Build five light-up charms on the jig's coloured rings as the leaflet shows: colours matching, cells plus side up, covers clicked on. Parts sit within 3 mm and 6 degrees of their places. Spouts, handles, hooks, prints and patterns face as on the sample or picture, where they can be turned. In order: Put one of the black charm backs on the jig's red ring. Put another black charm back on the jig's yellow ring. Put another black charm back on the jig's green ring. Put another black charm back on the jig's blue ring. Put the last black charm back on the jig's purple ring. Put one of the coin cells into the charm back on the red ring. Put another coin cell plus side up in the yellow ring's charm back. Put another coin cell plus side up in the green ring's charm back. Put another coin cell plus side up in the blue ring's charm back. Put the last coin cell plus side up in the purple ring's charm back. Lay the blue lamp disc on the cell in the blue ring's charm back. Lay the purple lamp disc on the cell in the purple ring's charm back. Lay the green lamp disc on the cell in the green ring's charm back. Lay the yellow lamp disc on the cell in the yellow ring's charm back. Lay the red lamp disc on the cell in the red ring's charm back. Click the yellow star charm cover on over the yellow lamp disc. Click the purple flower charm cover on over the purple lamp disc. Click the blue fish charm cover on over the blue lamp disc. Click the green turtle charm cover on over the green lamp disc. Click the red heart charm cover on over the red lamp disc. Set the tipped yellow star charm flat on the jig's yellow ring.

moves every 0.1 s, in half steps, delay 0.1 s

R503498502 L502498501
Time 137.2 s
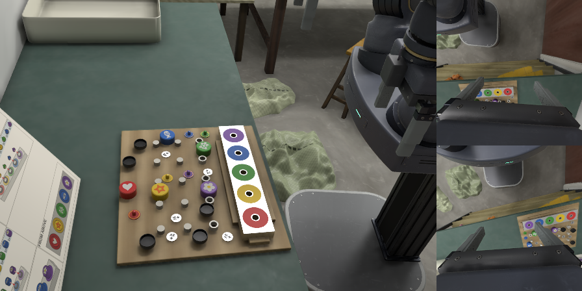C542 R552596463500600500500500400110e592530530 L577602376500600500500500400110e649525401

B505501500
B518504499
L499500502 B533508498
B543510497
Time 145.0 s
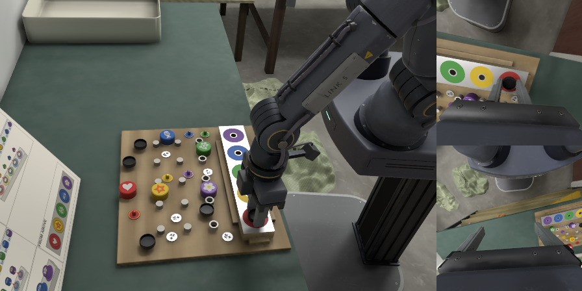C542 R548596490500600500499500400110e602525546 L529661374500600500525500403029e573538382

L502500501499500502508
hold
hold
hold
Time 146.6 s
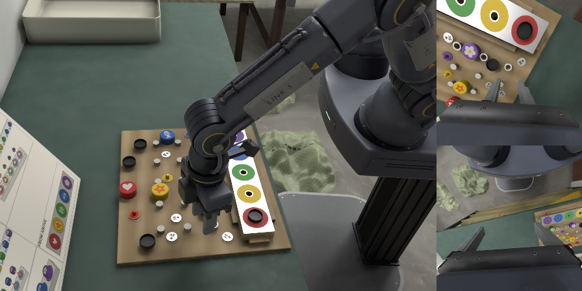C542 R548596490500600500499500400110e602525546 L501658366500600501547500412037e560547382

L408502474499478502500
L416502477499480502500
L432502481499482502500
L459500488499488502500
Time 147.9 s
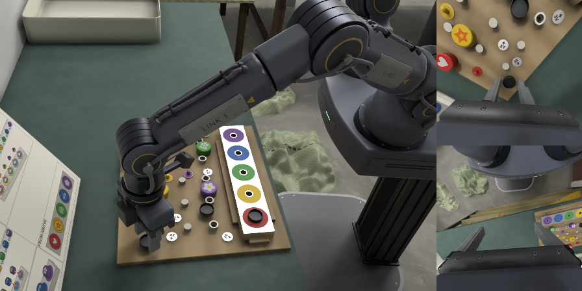C542 R548596490500600500499500400110e602525546 L478664359500600500563500422037e543567383

hold
hold
L502496501500500500488
hold
hold
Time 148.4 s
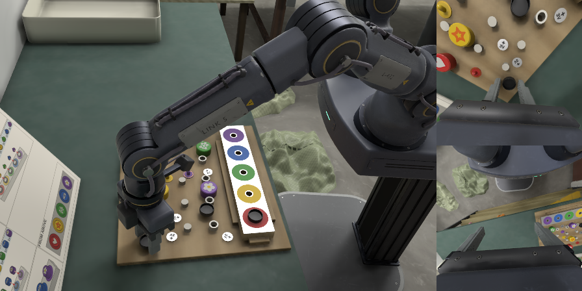C542 R548596490500600500499500400110e602525546 L478665359500600500563500422037e543567383

L502498501
L502496501
L502480501
L505462503
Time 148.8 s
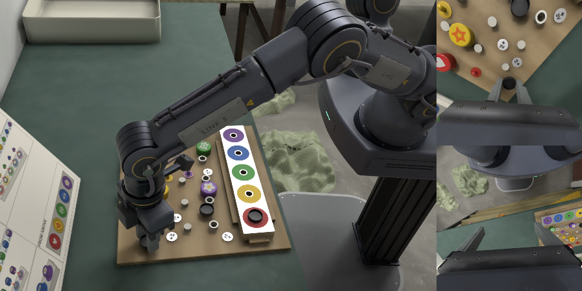C542 R548596490500600500499500400110e602525546 L478664359500600500563500422029e543567382

L522456513500496500500
L545462526500492500500
L568478542500488500500e543434509
L584490551500484500500e549434512
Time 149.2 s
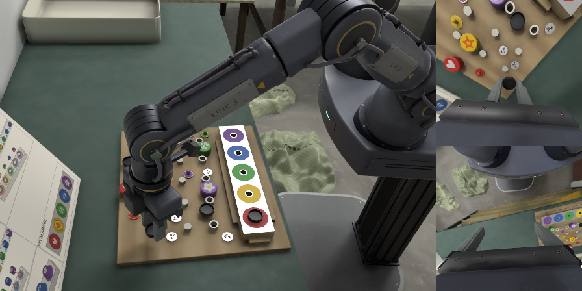C542 R548596490500600500499500400110e602525546 L482657362499600500565500424029e547559384

L590496557501482498500
L592498556501482498500
L593500559500482500500
L592500556500482500500
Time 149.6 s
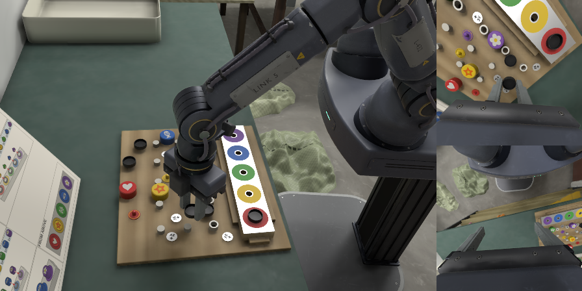C542 R548596490500600500499500400110e602525546 L501656373499600500574500433029e558545387

L594498557501482498500
L591496555501482498500
L577496547501486498500
L558496536500490500500
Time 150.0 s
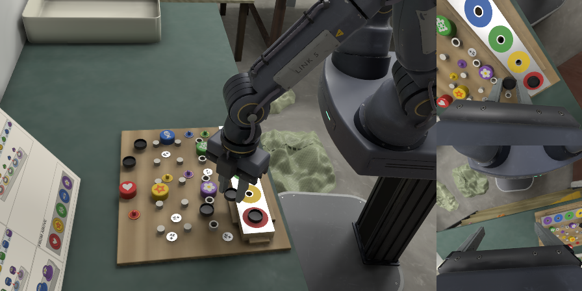C542 R548596491500600500499500400110e602525546 L519656385499600500582500443029e568536392

L533496519500494500500
hold
hold
L500500500
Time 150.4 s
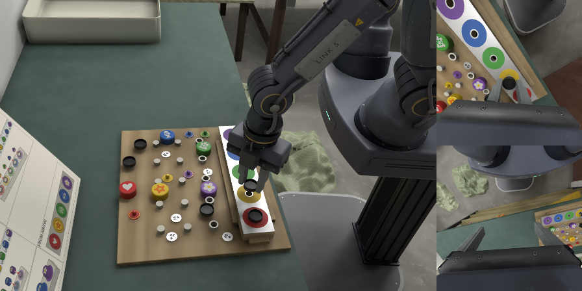C542 R548596491500600500499500400110e602525546 L527655390499600500585500447029e573533394

hold
hold
L502510501
L502522501
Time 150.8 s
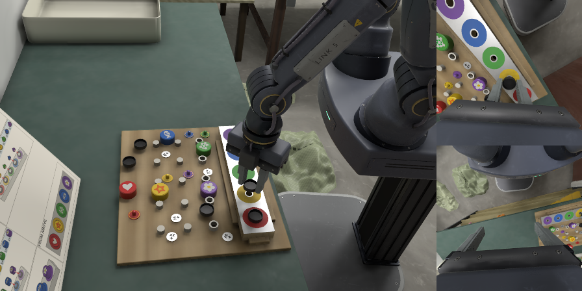C542 R548596491500600500499500400110e602525546 L527656390499600500585500447029e572533394

L502526501
L502522501
L502512501
hold
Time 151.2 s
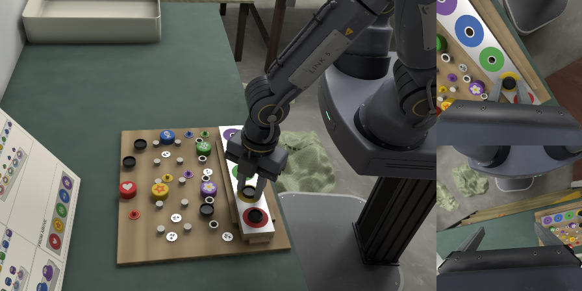C542 R548596491500600500499500400110e602525546 L527661390500600500585500447030e568535394

hold
L502500501500500500510
L502500501500500500508
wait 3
L503500499
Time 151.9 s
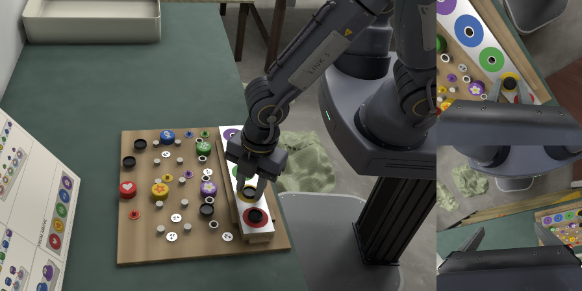C542 R548596491500600500499500400110e602525546 L527661390500600500585500447039e568535394

L503488499
L502468501
L489466496500498500500
L469484486500494500500
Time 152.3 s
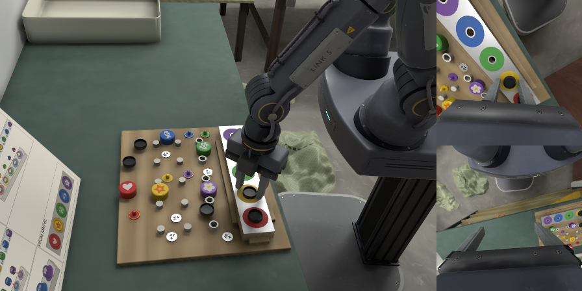C542 R548596490500600500499500400110e602525546 L527658390500600500585500447037e570534394

L443504474500488500500
L420512463500484500500
L417512463500484500500
L432510470500488500500
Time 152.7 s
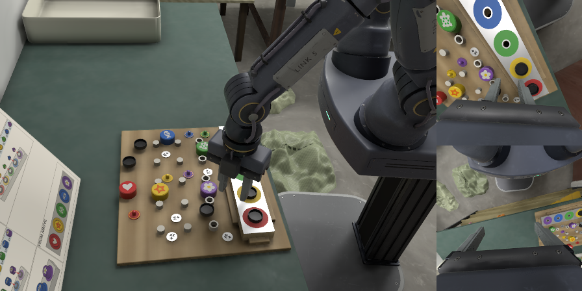C542 R548596491500600500499500400110e602525546 L516658384500600500589500454037e564538393

L457506482499492502500
L482502492
hold
hold
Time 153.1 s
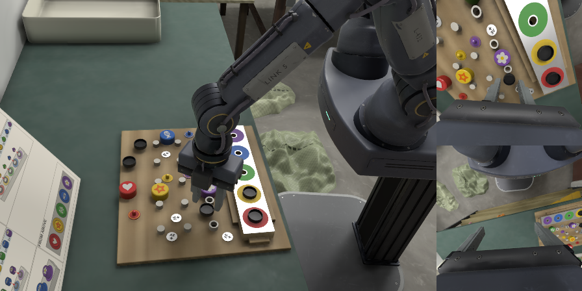C542 R548596490500600500499500400110e602525546 L505659380500600500592500460037e557543393

hold
L502512501
L502526501
L502526501
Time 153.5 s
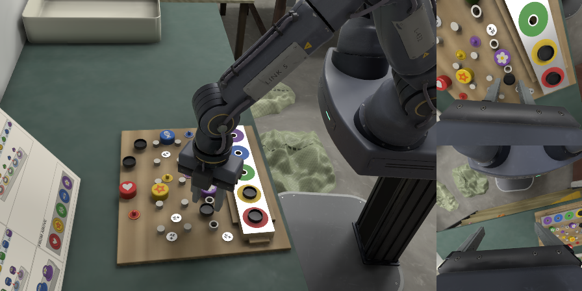C542 R548596491500600500499500400110e602525546 L505660380500600500592500460037e557544393

L502516501
L502506501
hold
hold
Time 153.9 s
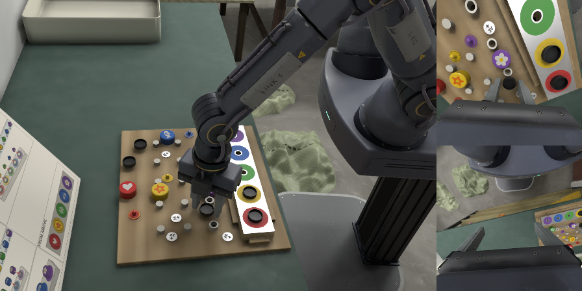C542 R548596490500600500499500400110e602525546 L505664380500600500592500460037e555546392

L502498501500500500488
hold
hold
hold
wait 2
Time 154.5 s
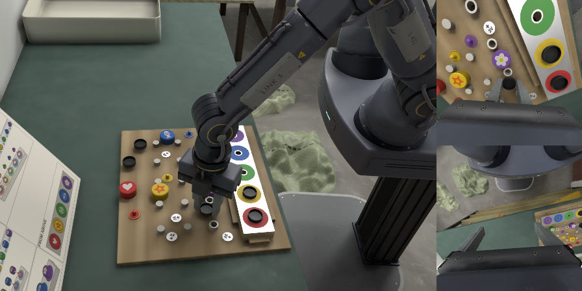C542 R548596491500600500499500400110e602525546 L505664380500600500592500460029e555546392

L503490499
L503472499
L508460509
L522460526500502500500
L537470547500504500500
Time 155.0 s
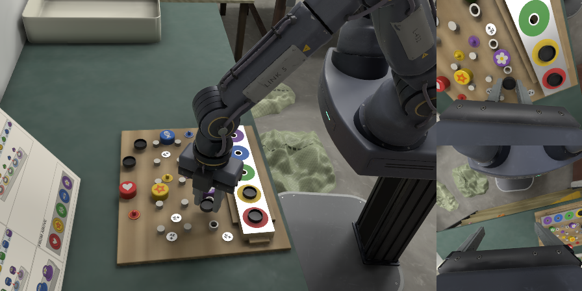C542 R548596490500600500499500400110e602525546 L506660381500600500592500460029e558543393

L551484564500506500500
L559494574500506500500
L561498577500506500500
L555498569500506500500
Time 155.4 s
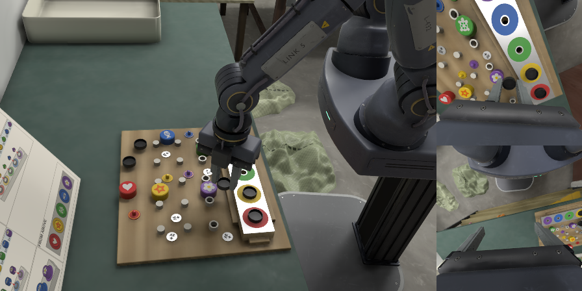C542 R548596491500600500499500400110e602525546 L515656393499600500590500456029e564536398

L544494556501504498500
L528494535501502498500
L514496515
hold
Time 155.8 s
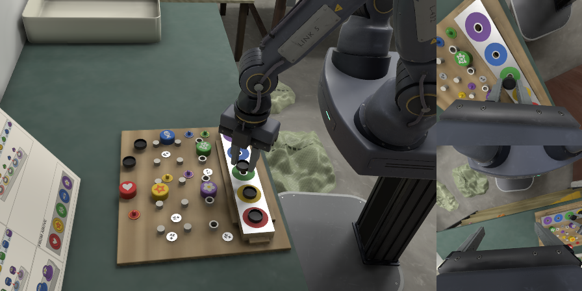C542 R548596491500600500499500400110e602525546 L524655404500600500589500454029e569532402

hold
hold
hold
L502510501
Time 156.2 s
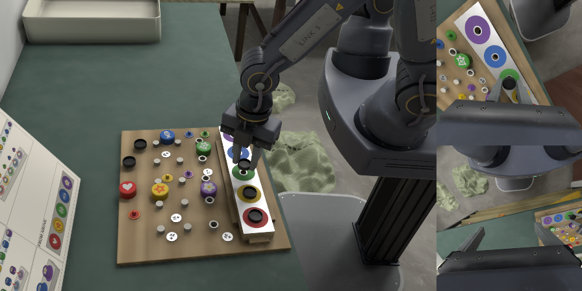C542 R548596491500600500499500400110e602525546 L525655405500600500589500454029e569532402

L503522502
L503528502
L502522501
L502512501
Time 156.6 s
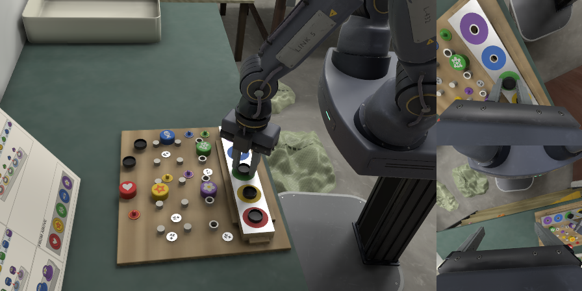C542 R548596491500600500499500400110e602525546 L525660405500600500589500454029e566534403

hold
hold
L500500500500500500510
L500500500500500500508
hold
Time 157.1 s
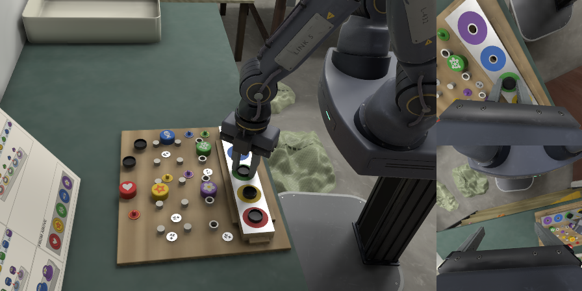C542 R548596491500600500499500400110e602525546 L525661405500600500589500454029e565535403

hold
hold
hold
L503488499
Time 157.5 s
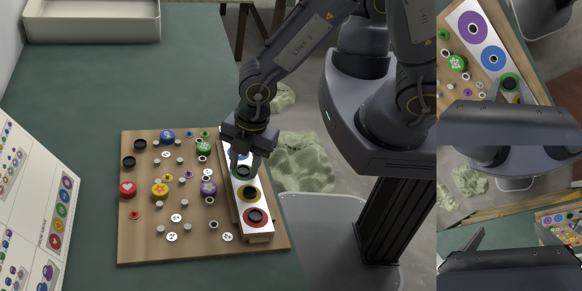C542 R548596491500600500499500400110e602525546 L525661405500600500589500454037e565535403

L503470499
L490466501499502502500
L469480505
L442498508500504500500e468520500
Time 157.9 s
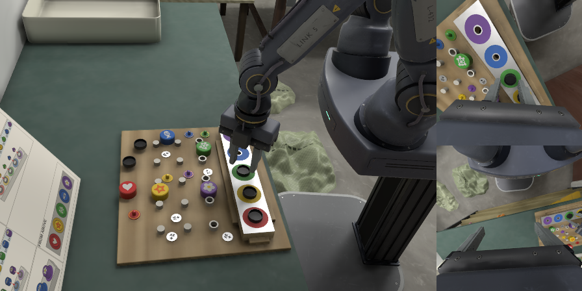C542 R548596491500600500499500400110e602525546 L523656405499600500588500453037e568533403

L419504508500506500500
L407504508500506500500
L403504511500506500500
L404504509500506500500
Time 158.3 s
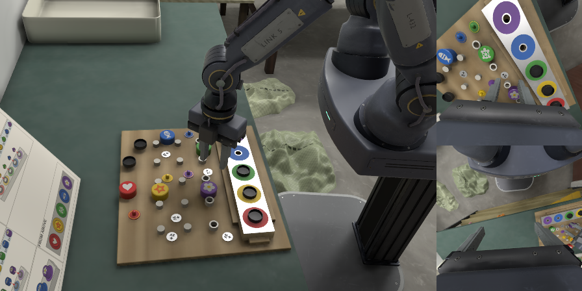C542 R547596491500600500499500400110e602525546 L505657407500600500586500450037e559538404

L404504509502508501500
L404504509501508503500
L404504509499506502500
L403504511499506502500
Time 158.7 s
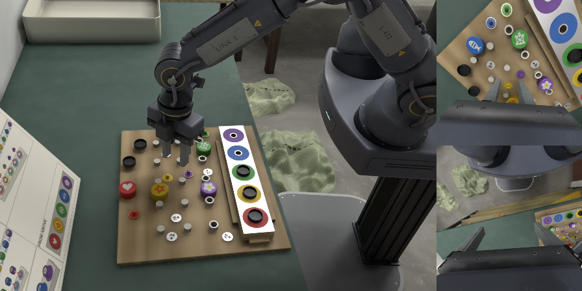C542 R548596491500600500499500400110e602525546 L485658409500600500584500445037e547549406

L404504509499506502500
L414502508501506503500
L430502508502504501500
L456500504500502500500
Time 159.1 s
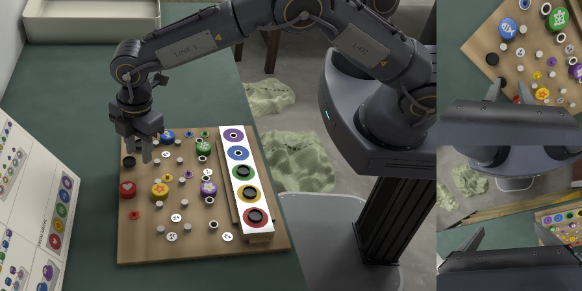C542 R548596491500600500499500400110e602525546 L465659411500600500581500442037e536563409

L480498502499502502500
hold
hold
hold
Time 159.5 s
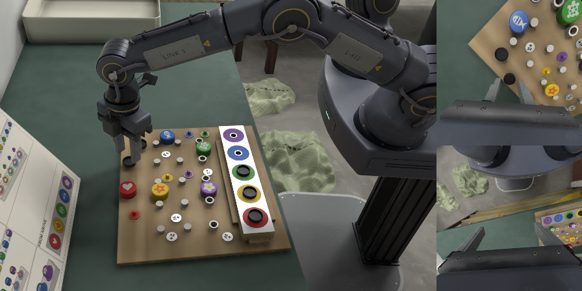C542 R548596491500600500499500400110e602525546 L461659411500600500581500441037e533569410

L503514499
L503528499
L503528499
L502516501
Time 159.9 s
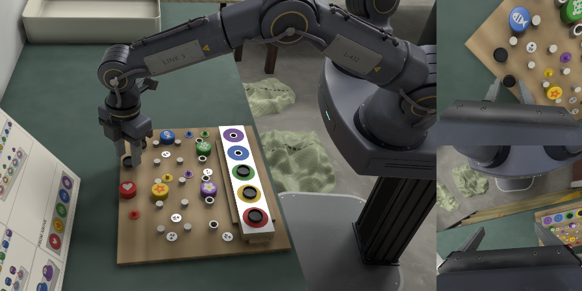C542 R548596491500600500499500400110e602525546 L461663411500600500581500441037e533571410

hold
hold
L503498499500500500488
hold
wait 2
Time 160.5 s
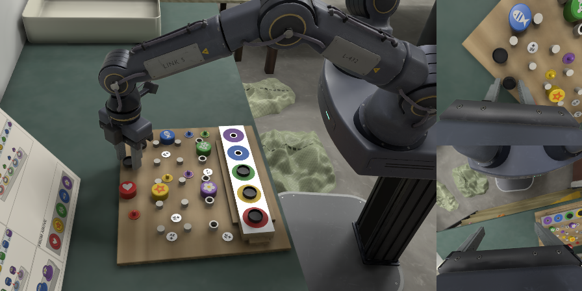C542 R548596491500600500499500400110e602525546 L461665411500600500581500441037e532572410

hold
hold
L502496501
L502480501
L504464500
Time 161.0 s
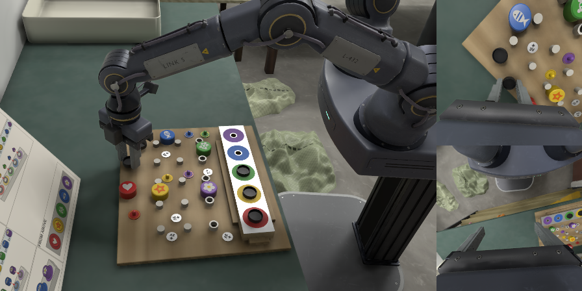C542 R548596491500600500499500400110e602525546 L461664411500600500581500441029e532572410

L524458502
L547464507
L570476511
L587492514
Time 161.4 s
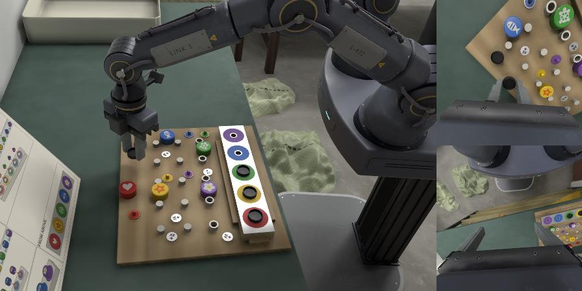C542 R548596491500600500499500400110e602525546 L466657412500600500581500441029e536563410

L596498514
L596498514
L596498514
L596500514
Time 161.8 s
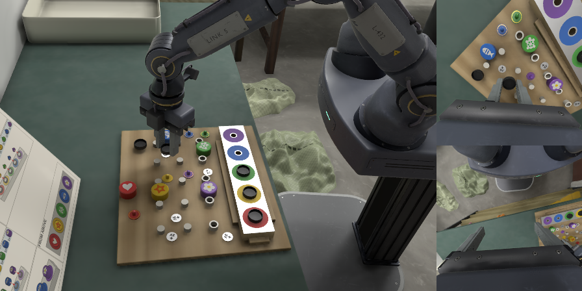C542 R548596491500600500499500400110e602525546 L485656415499600500581500441029e547549409

L596500514
L596498514
L596496514
L594496513
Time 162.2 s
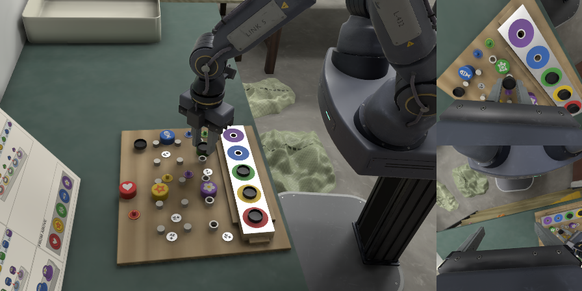C542 R548596491500600500499500400110e602525546 L505656418499600500581500441029e557539409

L581496512
L562496508
L532496505
hold
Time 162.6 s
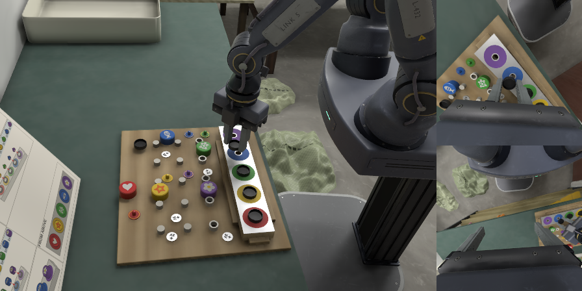C542 R548596491500600500499500400110e602525546 L521656420500600500581500441029e565533410

hold
hold
L503510499
L503520499
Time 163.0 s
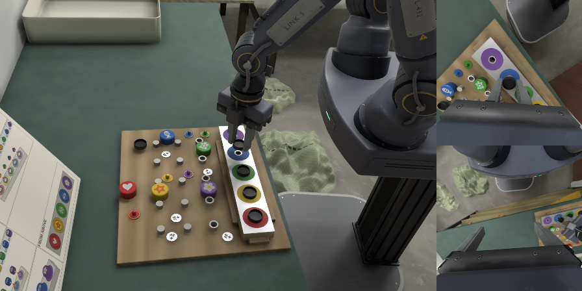C542 R548596491500600500499500400110e602525546 L522655420500600500581500441029e566533409

L501526498
L500522500
L502514501
hold
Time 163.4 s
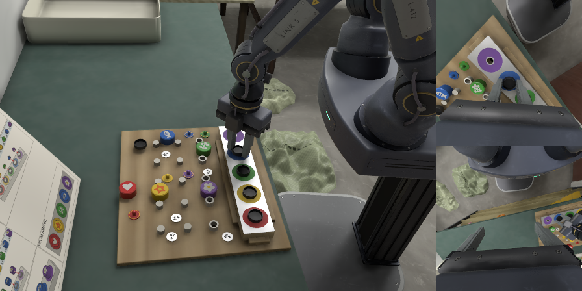C542 R548596491500600500499500400110e602525546 L522660420500600500581500441029e562535411

hold
L502498501
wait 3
L501498498500500500510
L501500498500500500508
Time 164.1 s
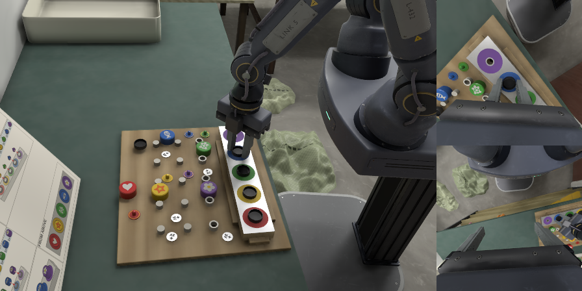C542 R548596491500600500499500400110e602525546 L522661420500600500581500441029e562535411

hold
hold
L502492501
L502472501
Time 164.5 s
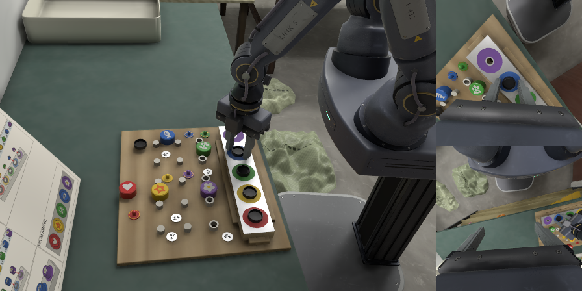C542 R548596491500600500499500400110e602525546 L522661420500600500581500441037e562535411

L495464501
L473478503
L443496506
L416504509
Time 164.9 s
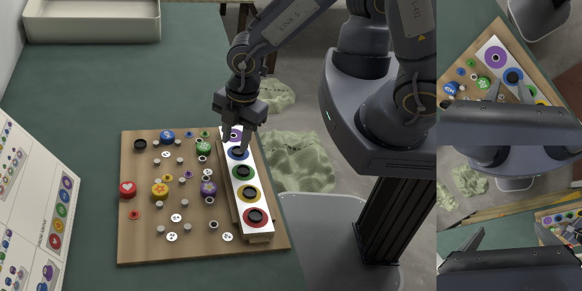C542 R548596491500600500499500400110e602525546 L518656421500600500581500441037e564534410

L403506511
L399506511
R504498500 L396506511
L396504511
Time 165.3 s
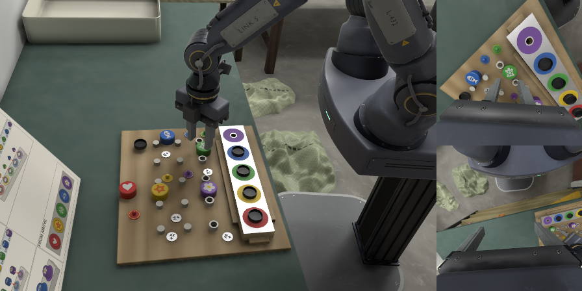C542 R548596491500600500499500400110e602525546 L497657423501600500581499441037e553542413

L394504510
L396504511
L406506510
L423504509
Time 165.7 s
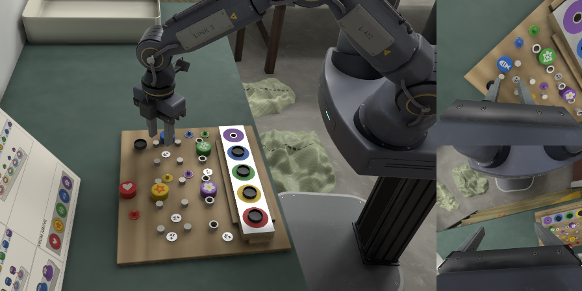C542 R548596491500600500499500400110e602525546 L475659425501600500581499441037e541555416

L444500505
L473498503
L493498500
hold
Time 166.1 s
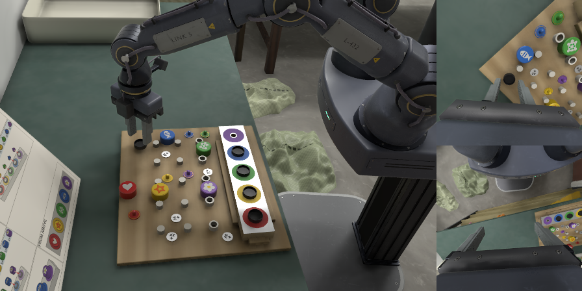C542 R548596491500600500499500400110e602525546 L465659426500600500581500441037e535565418

hold
L502514501
L502528501
L503526499
L503516499
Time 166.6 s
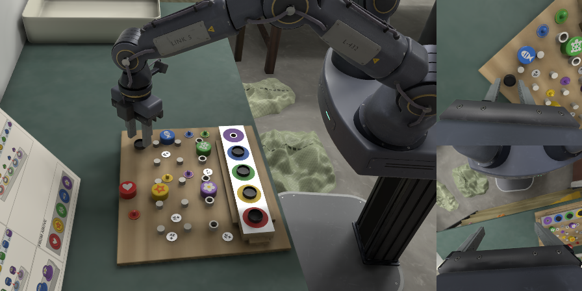C542 R548596491500600500499500400110e602525546 L465662426500600500581500441037e534567419

hold
hold
hold
L500498500500500500488
hold
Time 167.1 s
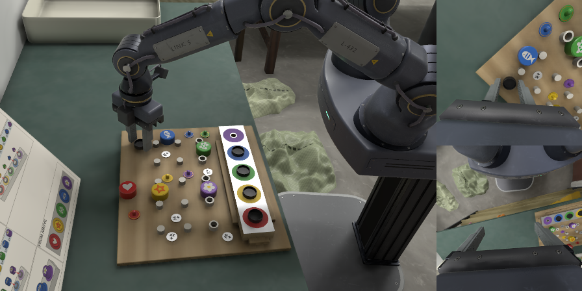C542 R548596491500600500499500400110e602525546 L465664426500600500581500441037e534568419

L503500499
hold
hold
hold
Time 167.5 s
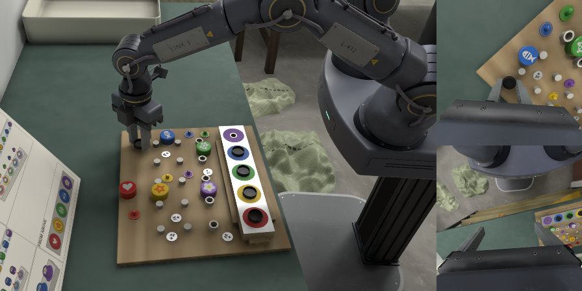C542 R548596491500600500499500400110e602525546 L465664426500600500581500441029e533568419

L502490501
L503472499
L515460502499502502500
L536458505499506502500
L563470511500512500500
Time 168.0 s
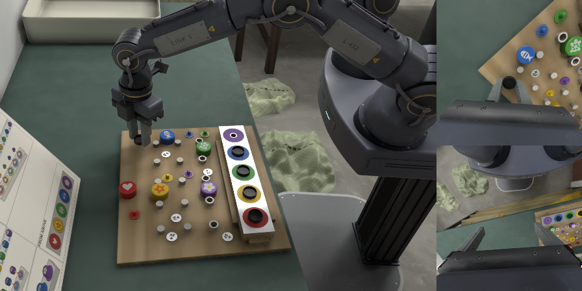C542 R548596491500600500499500400110e602525546 L466660426500600500580500440029e535564418

L584486514501518498500
L598496515500520500500
L603498518500520500500
L603498518500520500500
